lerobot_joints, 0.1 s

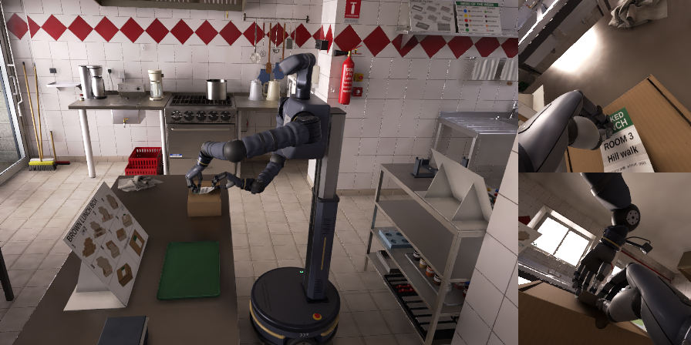R joints 4 10 -62 95 -95 -65 107, 467 19 979, 90 6 -43, 44 -13 89, 0, tips 16 44 123, 22 53 124, 4 55 125, -12 52 120, -27 53 109. L joints 80 19 -102 89 54 -70 82, 553 21 971, -20 0 -98, -98 -2 20, 0, tips 14 -42 124, 21 -50 125, 4 -51 125, -13 -51 122, -28 -53 110. Torso joints 829. Base. Camera 461 1686 1740, -12 -92 -38, -99 11 3
{"right_j1.pos": 3.6, "right_j2.pos": 10.4, "right_j3.pos": -62.4, "right_j4.pos": 95.0, "right_j5.pos": -95.1, "right_j6.pos": -64.9, "right_j7.pos": 106.7, "right_grip.pos": 0, "right_thumb_x.pos": 15.7, "right_thumb_y.pos": 43.9, "right_thumb_z.pos": 122.8, "right_index_x.pos": 21.7, "right_index_y.pos": 53.3, "right_index_z.pos": 124.1, "right_middle_x.pos": 3.8, "right_middle_y.pos": 54.6, "right_middle_z.pos": 124.8, "right_ring_x.pos": -12.1, "right_ring_y.pos": 52.4, "right_ring_z.pos": 120.3, "right_little_x.pos": -27.0, "right_little_y.pos": 52.6, "right_little_z.pos": 109.2, "left_j1.pos": 79.5, "left_j2.pos": 18.9, "left_j3.pos": -101.7, "left_j4.pos": 89.2, "left_j5.pos": 53.9, "left_j6.pos": -69.7, "left_j7.pos": 81.7, "left_grip.pos": 0, "left_thumb_x.pos": 13.9, "left_thumb_y.pos": -42.0, "left_thumb_z.pos": 123.6, "left_index_x.pos": 21.5, "left_index_y.pos": -50.4, "left_index_z.pos": 125.4, "left_middle_x.pos": 3.9, "left_middle_y.pos": -50.8, "left_middle_z.pos": 125.2, "left_ring_x.pos": -12.6, "left_ring_y.pos": -51.4, "left_ring_z.pos": 121.9, "left_little_x.pos": -27.7, "left_little_y.pos": -53.4, "left_little_z.pos": 109.6, "t1.pos": 828.5, "forward.pos": 0.0, "left.pos": 0.0, "turn_left.pos": 0.0}

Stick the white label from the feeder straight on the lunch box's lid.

{"right_j1.pos": 3.6, "right_j2.pos": 10.4, "right_j3.pos": -62.4, "right_j4.pos": 95.1, "right_j5.pos": -95.1, "right_j6.pos": -64.9, "right_j7.pos": 106.7, "right_grip.pos": 0, "right_thumb_x.pos": 17.9, "right_thumb_y.pos": 62.4, "right_thumb_z.pos": 114.5, "right_index_x.pos": 19.8, "right_index_y.pos": 38.0, "right_index_z.pos": 116.3, "right_middle_x.pos": 4.4, "right_middle_y.pos": 47.4, "right_middle_z.pos": 121.1, "right_ring_x.pos": -12.1, "right_ring_y.pos": 52.0, "right_ring_z.pos": 120.1, "right_little_x.pos": -27.0, "right_little_y.pos": 52.5, "right_little_z.pos": 109.3, "left_j1.pos": 79.8, "left_j2.pos": 19.0, "left_j3.pos": -101.5, "left_j4.pos": 89.7, "left_j5.pos": 54.3, "left_j6.pos": -70.2, "left_j7.pos": 81.6, "left_grip.pos": 0, "left_thumb_x.pos": 14.6, "left_thumb_y.pos": -45.3, "left_thumb_z.pos": 122.9, "left_index_x.pos": 21.4, "left_index_y.pos": -49.6, "left_index_z.pos": 124.7, "left_middle_x.pos": 3.9, "left_middle_y.pos": -50.7, "left_middle_z.pos": 125.2, "left_ring_x.pos": -12.6, "left_ring_y.pos": -51.3, "left_ring_z.pos": 121.9, "left_little_x.pos": -27.8, "left_little_y.pos": -53.3, "left_little_z.pos": 109.6, "t1.pos": 828.3, "forward.pos": 0.0, "left.pos": 0.0, "turn_left.pos": 0.0}
